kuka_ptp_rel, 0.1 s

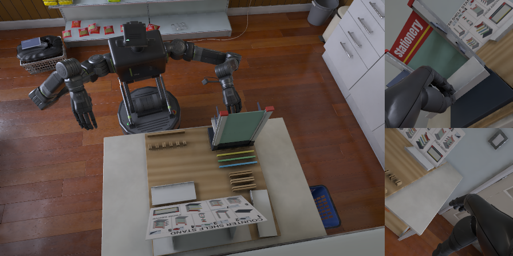R joints 122 56 -47 110 -95 116 -132, 472 -281 1035, 0 0 -100, 100 0 0, 96, tips 15 -12 123, 21 106 124, 4 106 125, -13 107 122, -28 104 102. L joints 83 67 -32 115 56 -72 25, 606 344 949, 47 9 -88, -88 18 -45, 0, tips 15 -41 124, 22 -53 126, 4 -54 125, -13 -50 121, -28 -49 109. Torso joints 95. Base. Camera 1142 -81 1981, -44 19 -88, 32 95 4

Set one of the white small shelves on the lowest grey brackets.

L: PTP_REL {A1 0.87, A2 -0.70, A3 -0.46, A4 -0.90, A5 0.55, A6 -1.29, A7 -0.85}
